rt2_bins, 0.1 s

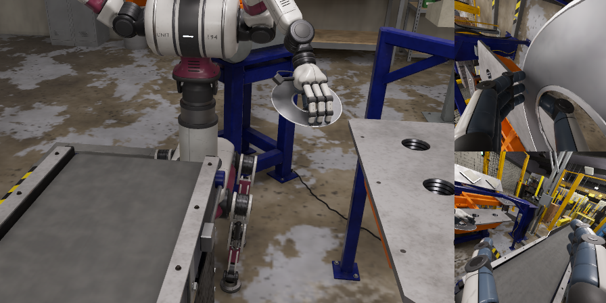R 574 -114 1358, 77 64 -8, 60 -67 43, 126, tips 0 -75 145, 23 74 147, 0 74 147, -23 74 147. L 632 411 1049, 62 24 -75, -70 -27 -66, 0, tips 0 2 142, 23 -16 145, 0 -16 145, -23 -15 145. Camera 1733 301 1518, -88 -9 -46, -11 99 2

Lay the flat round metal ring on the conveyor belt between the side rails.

0 128 128 128 128 128 128 0 128 128 128 128 128 128 128 128 128 128 128 128 132 110 126 127 127 119 255 128 128 128 128 128 128 128 128 128 128 128 128
